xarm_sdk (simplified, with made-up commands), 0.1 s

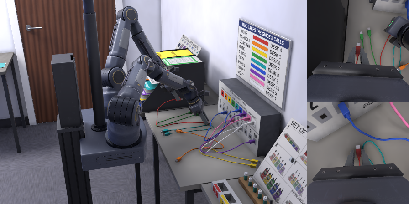R 548 144 18, 45 -22 -86, -43 -91 0, 21. L 431 309 103, 50 0 -86, 1 -100 1, 14. Base. Camera -91 -1559 938, 18 90 -40, 98 -21 -3
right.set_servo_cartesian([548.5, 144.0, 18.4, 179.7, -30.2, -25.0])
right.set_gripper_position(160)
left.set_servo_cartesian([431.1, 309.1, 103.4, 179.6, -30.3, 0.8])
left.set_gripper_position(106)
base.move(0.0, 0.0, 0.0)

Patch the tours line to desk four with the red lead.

right.set_servo_cartesian([547.6, 142.2, 17.2, 179.9, -30.1, -24.9])
right.set_gripper_position(136)
left.set_servo_cartesian([431.1, 309.3, 103.5, 179.6, -30.3, 0.8])
left.set_gripper_position(0)
base.move(0.1, 0.0, 0.0)
